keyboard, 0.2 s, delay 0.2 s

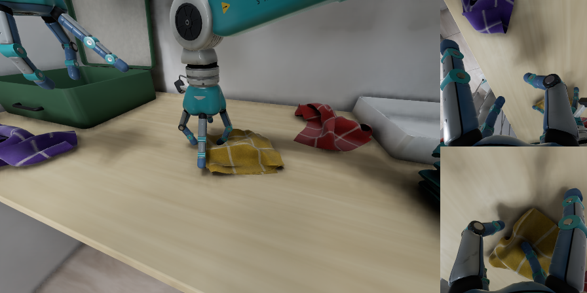R -31 193 310, 0 100 1, 100 0 -4, 43, tips 0 -29 123, 92 0 112, 0 28 123, -89 0 115. L -249 46 266, 0 100 0, -15 0 99, 49, tips 0 31 123, 96 0 109, 0 -31 123, -95 0 109. Base. Head 2 34. Camera 1016, 0 56 83, 100 0 0

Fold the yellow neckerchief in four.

R> a2 r1 ring -1 0 -2
